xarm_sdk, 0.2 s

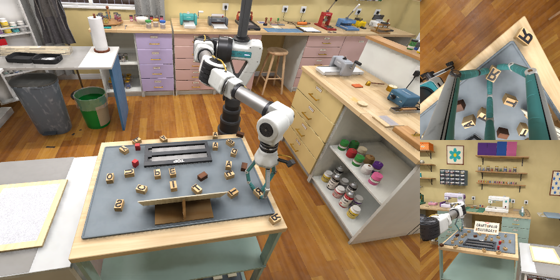R 747 117 26, 8 7 -99, 61 -80 0, 27, tips 0 -8 199, 23 12 200, -22 12 200. Base. Camera 1327 -64 721, -78 -4 -63, -10 99 6
arm.set_servo_cartesian([747.1, 116.9, 25.6, -179.8, -6.1, 37.3])
arm.set_gripper_position(130)
arm.move_thumb(0.0, -8.1, 199.1)
arm.move_index(23.0, 12.4, 199.7)
arm.move_middle(-22.1, 11.9, 199.8)
base.move(0.0, 0.0, 0.0)

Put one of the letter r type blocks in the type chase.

arm.set_servo_cartesian([743.3, 112.1, 47.4, -179.7, -6.0, 38.3])
arm.set_gripper_position(57)
arm.move_thumb(0.0, -5.6, 198.8)
arm.move_index(14.0, 10.4, 197.5)
arm.move_middle(-13.1, 9.5, 197.5)
